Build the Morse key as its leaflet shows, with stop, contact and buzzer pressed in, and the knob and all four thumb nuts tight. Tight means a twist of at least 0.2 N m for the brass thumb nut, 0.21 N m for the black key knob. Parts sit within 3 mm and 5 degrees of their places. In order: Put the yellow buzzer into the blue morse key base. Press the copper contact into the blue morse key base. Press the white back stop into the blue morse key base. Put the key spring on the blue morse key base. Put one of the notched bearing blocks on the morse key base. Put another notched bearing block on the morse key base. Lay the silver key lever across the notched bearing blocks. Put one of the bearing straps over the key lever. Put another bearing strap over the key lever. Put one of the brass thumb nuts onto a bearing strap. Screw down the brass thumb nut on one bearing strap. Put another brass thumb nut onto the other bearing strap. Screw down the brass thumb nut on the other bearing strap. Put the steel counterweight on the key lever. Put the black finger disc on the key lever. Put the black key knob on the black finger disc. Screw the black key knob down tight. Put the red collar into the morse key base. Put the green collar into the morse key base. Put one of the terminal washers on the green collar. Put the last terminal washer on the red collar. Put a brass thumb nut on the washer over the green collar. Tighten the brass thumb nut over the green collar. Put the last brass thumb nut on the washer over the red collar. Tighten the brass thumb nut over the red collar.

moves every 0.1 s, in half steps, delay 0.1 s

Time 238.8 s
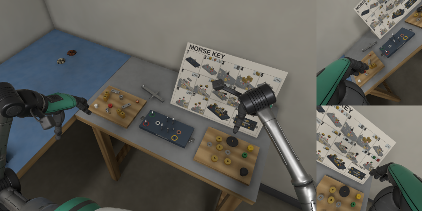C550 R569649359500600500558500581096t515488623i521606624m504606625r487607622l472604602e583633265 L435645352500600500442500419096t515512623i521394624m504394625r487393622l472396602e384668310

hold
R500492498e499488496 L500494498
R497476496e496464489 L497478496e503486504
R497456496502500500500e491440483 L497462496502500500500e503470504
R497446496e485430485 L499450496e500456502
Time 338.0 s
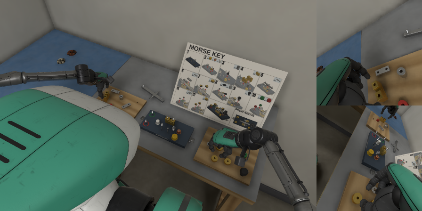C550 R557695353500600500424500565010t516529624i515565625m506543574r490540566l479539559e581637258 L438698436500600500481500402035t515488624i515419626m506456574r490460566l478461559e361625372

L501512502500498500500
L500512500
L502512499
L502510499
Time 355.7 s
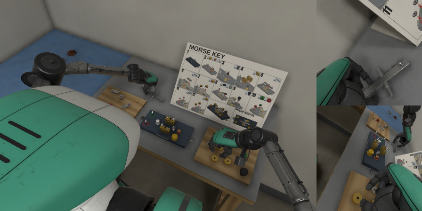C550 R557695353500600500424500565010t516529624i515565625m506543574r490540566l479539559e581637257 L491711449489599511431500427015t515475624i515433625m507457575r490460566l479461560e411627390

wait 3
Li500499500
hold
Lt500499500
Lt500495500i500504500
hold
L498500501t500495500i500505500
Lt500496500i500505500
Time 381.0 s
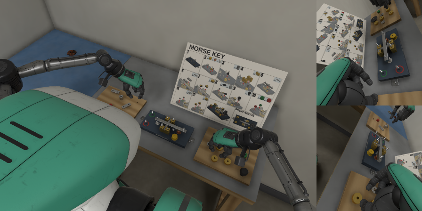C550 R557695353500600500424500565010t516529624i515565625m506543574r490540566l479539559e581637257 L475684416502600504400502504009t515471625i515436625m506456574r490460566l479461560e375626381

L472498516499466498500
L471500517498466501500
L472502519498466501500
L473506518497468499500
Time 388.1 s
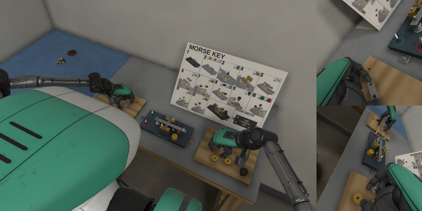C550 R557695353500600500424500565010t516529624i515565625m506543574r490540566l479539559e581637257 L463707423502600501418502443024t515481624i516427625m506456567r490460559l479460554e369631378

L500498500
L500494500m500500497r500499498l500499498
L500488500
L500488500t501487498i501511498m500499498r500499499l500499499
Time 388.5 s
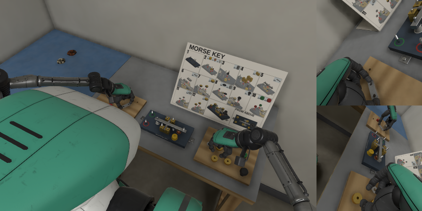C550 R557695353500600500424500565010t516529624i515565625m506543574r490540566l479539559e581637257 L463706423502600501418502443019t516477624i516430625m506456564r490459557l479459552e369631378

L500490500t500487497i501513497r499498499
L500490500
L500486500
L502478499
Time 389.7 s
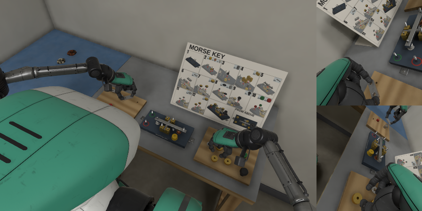C550 R557695353500600500424500565010t516529624i515565625m506543574r490540566l479539559e581637257 L470689420502600501407502463019t516477624i516430625m506455563r490458556l478458551e370627379

L552496475500532500500
L552498475500532500500
L553500472500532500500
L554498474500532500500
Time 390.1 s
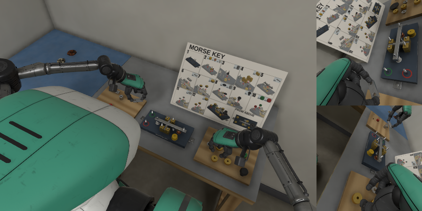C550 R557695353500600500424500565010t516529624i515565625m506543574r490540566l479539559e581637257 L481688414501600500401501486019t516477624i516430625m506455563r490458556l478458551e379627384

L554498474499532498500
L554496474499532498500e549502517
L553496477500532500500
L553496477500532500500
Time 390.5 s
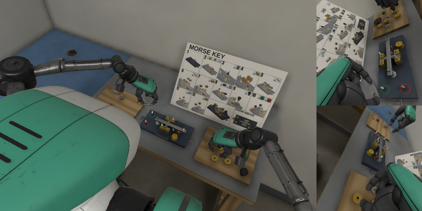C550 R557695353500600500424500565010t516529624i515565625m506543574r490540566l479539559e581637257 L493688409501600500401501511019t516477624i516430625m506455563r490458556l478458551e391628388

L552498475499532498500
L552498473501532497500
L552496473502530499500
L545500474500528500500t499488497e559504506
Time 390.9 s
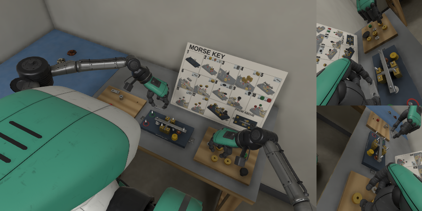C550 R557695353500600500424500565010t516529624i515565625m506543574r490540566l479539559e581637257 L505687404502600499406502534019t516477624i516430625m506455563r490458556l478458551e403631390

L540506477500526500500
L533510481500520500500
L526514484
L519516488
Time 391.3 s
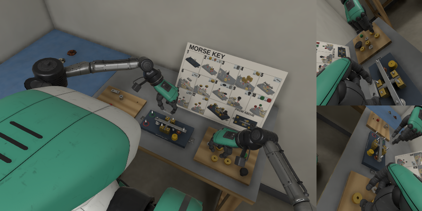C550 R557695353500600500424500565010t516529624i515565625m506543574r490540566l479539559e581637257 L512690400501600499412502547019t515477624i516430626m506455563r490458556l478458551e413632390

L513514491
L508510494
L504508495
hold
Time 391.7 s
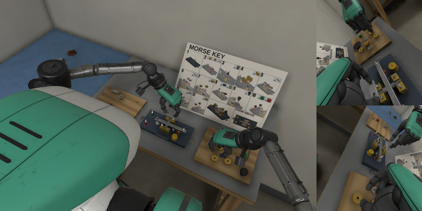C550 R557695353500600500424500565010t516529624i515565625m506543574r490540566l479539559e581637257 L514692398502600499412502547019t515477624i516430626m506455563r490458556l478458551e414634390

L501502497
hold
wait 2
L500496500500502500500
L498492501497502499500
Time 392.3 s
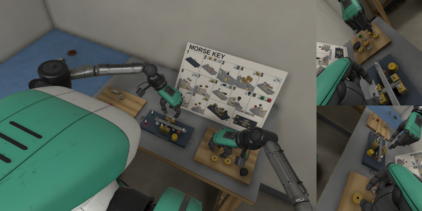C550 R557695353500600500424500565010t516529624i515565625m506543574r490540566l479539559e581637257 L515693398502600499412502547019t515477624i516430626m506455563r490458556l478458551e415634390

L495490496496500497500
L493490490495500498500
L489492483492502497500
L485496479491502496500
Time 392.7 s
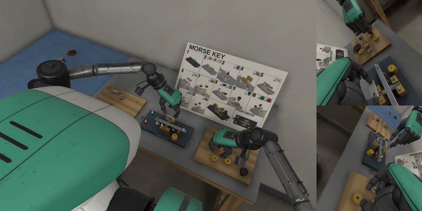C550 R557695353500600500424500565010t516529624i515565625m506543574r490540566l479539559e581637257 L514691396503600496412505548019t515477624i516430626m506455563r490458556l478458551e412634390

L484500477491500496500
L482502478490500498500
L482500478490502498500e479502499
L485498479491502496500
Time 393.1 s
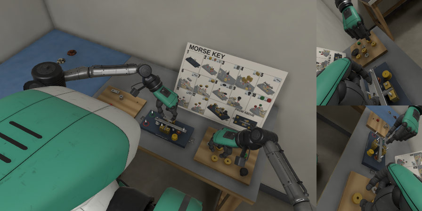C550 R557695353500600500424500565010t516529624i515565625m506543574r490540566l479539559e581637257 L510691391505599489413510548019t515477624i516430626m506455563r490458556l478458551e407636390

L488502481491502496500
L488506486492502497500
L494506492
L496506497497500499500
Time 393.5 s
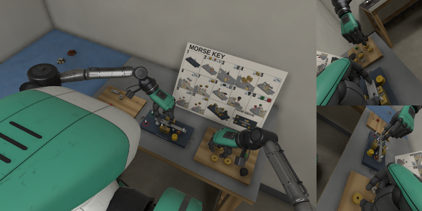C550 R557695353500600500424500565010t516529624i515565625m506543574r490540566l479539559e581637257 L508691387508598483414515548019t515477624i516430626m506455563r490458556l478458551e404638390

Lt501489498i502515496
L500502500
L500500500
hold
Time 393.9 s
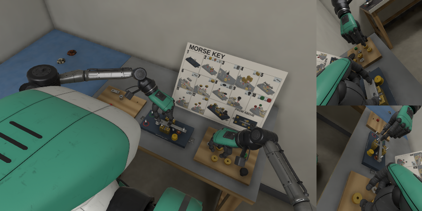C550 R557695353500600500424500565010t516529624i515565625m506543574r490540566l479539559e581637257 L508692387508598482414516548019t515477624i516430625m506455563r490458556l478458551e404638390

hold
L500500500
L501500502501498502500
L503502501
L502504499
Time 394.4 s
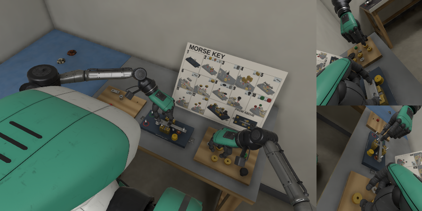C550 R557695353500600500424500565010t516529624i515565625m506543574r490540566l479539559e581637257 L508692387508598483413515547020t515477624i516430625m506455563r490458556l478458551e405638390

L499508498
L499508498
L500508500
L500508500
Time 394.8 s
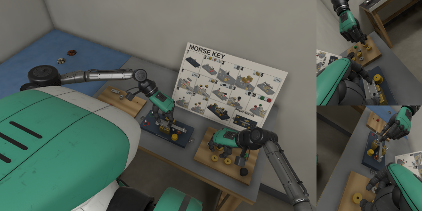C550 R557695353500600500424500565010t516529624i515565625m506543574r490540566l479539559e581637257 L508694387507598483413515547020t515477624i516430625m506455563r490458556l478458551e405639390

L500506500
L500506500
L500506500
L500508500
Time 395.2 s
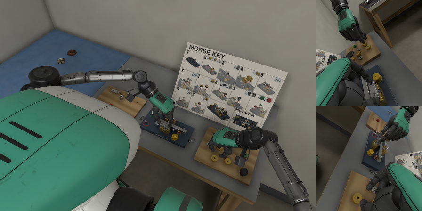C550 R557695353500600500424500565010t516529624i515565625m506543574r490540566l479539559e581637257 L508696387507598483413515547020t515477624i516430625m506455563r490458556l478458551e405640389

L500508500
L500508500
L500508500
L499508498
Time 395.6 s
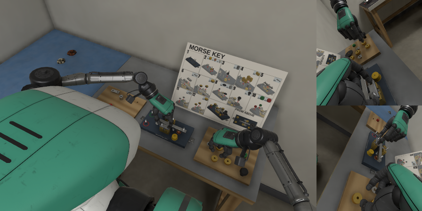C550 R557695353500600500424500565010t516529624i515565625m506543574r490540566l479539559e581637257 L508698387508598483413515548020t515477624i516430625m506455563r490458556l478458551e405641389

L499506498
L500506500
hold
L500500500
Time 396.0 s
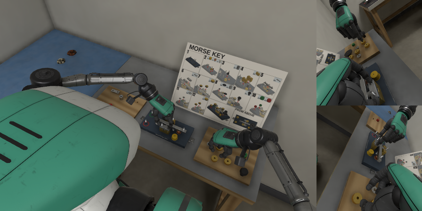C550 R557695353500600500424500565010t516529624i515565625m506543574r490540566l479539559e581637257 L508699387508598483413515547020t515477624i516430625m506455563r490458556l478458551e405641389

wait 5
Lt501489498i501513496
Lt500495500i500506499
Lt500501500i500499500
hold
Lt500502500i501498500
Lt500502500i500497500
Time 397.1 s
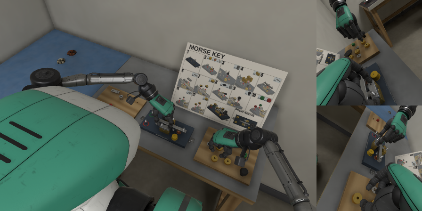C550 R557695353500600500424500565010t516529624i515565625m506543574r490540566l479539559e581637257 L508699387508598483413515547022t516479624i516429625m506455563r490458556l478458551e405641389

Lt500504500i500495500
Lt499506500i499491500m500501505r500500503l500501501
Li499492500m500501506r500501504l501502505
Lt500503500i499496500m500500506r500502507l500501504
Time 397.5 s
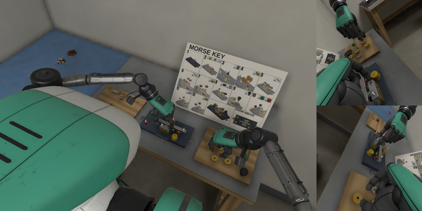C550 R557695353500600500424500565010t516529624i515565625m506543574r490540566l479539559e581637257 L508699387508598483413515547031t515485624i516421625m506456567r490458559l478460553e405641389

Lm500500506r500500504l500501503
Lt500501500i500501500m500500505r500499503l500500502
Lr500500502
L499494498m500500502r500500502l501500502
